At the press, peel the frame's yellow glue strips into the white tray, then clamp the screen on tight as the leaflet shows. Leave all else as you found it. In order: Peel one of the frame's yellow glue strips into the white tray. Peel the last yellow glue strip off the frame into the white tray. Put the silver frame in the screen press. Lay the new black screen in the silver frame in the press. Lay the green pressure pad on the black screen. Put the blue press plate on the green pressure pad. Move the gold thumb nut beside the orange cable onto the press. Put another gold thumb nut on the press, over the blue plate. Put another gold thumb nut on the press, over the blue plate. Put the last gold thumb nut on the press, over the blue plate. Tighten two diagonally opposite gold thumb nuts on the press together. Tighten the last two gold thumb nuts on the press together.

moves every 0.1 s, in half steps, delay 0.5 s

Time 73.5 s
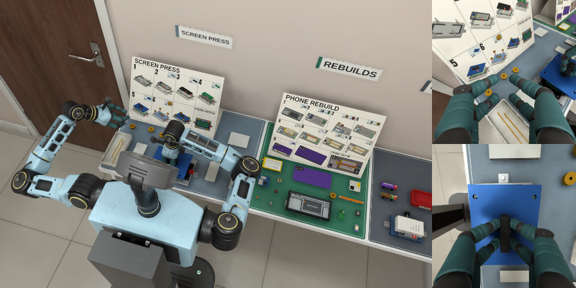C557 R455831449487599504529500596009t519490630i519514631m481514631r481489630e529792413 L405808487567564536548500412015t519516631i519484631m481484631r481516631e334799403

hold
hold
hold
R502500499
R502502499500498500500
R503504497t500529482i500456464
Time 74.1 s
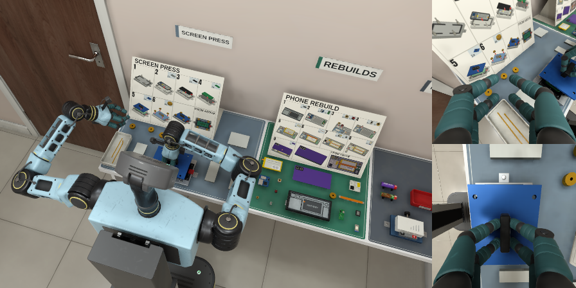C557 R455831449488599505527499596009t519490630i519514631m481514631r481489630e529792413 L405809487567564536548500412015t519516631i519484631m481484631r481516631e334799403

R503506497
R503510497
R503514497
R500516498
R500516498
R500514498
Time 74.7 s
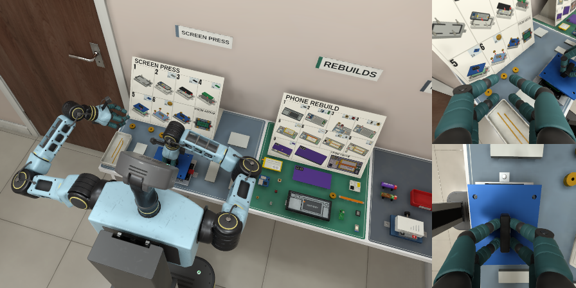C557 R455832449488599504526499596009t519489630i519514631m481514631r481489630e529792412 L405809487567564536548500412015t519516631i519484631m481484631r481516631e334799403

R501512496
hold
hold
hold
Re497510497
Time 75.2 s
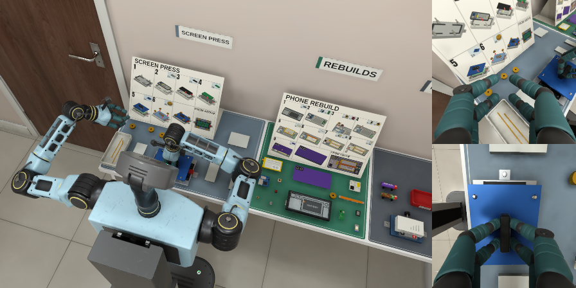C557 R455836449488599504526499596009t519489630i519514631m481514631r481489631e530793412 L405809487567564536548500412015t519516631i519484631m481484631r481516631e334799403

Re488534491
Re473560483
Re463576476
Re454580472
Re450574471
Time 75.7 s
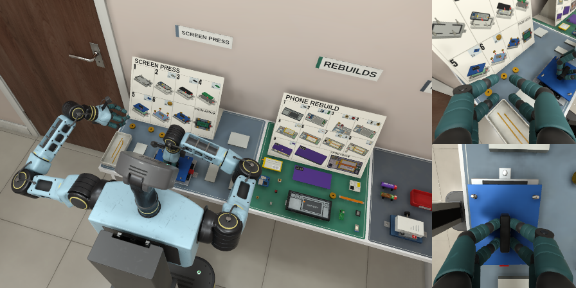C557 R455837448488599504526499596009t519489630i519514631m481514631r481489631e530794412 L405809487567564536548500412015t519516631i519484631m481484631r481516631e334799403

hold
R502498499
Rt500528483m500456465
hold
hold
